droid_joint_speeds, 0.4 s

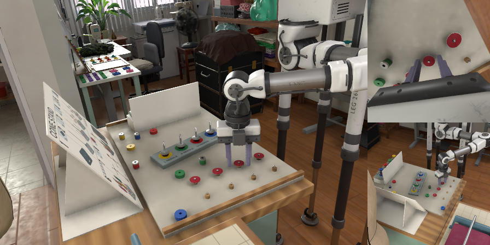R joints -82 96 92 127 86 85 81, 602 123 31, 0 0 -100, -82 58 0, 41. Torso joints 628. Base. Camera 1040 666 501, -41 -80 -44, -86 50 -10

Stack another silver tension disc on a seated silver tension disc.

[0.00, 0.00, 0.00, 0.00, 0.00, 0.00, 0.00, 0.99, 0.000, 0.000, 0.000, 0.000]
